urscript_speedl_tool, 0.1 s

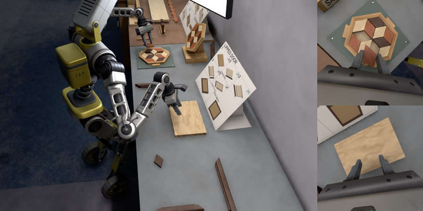R 106 972 1010, 43 90 -3, -8 1 -100, 51. L -65 971 1651, 29 90 -33, -75 0 -66, 37. Base. Camera 1897, 0 69 73, 100 0 0

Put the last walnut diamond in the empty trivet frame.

speedl(in_tool([-0.033, 0.246, -0.015, -0.23, 0.00, 0.42]), a=5) # right
rq_move(137) # right
speedl(in_tool([0.039, 0.029, 0.024, -0.06, 0.00, 0.09]), a=5) # left
rq_move(182) # left
set_base([0.000, 0.000, 0.00])
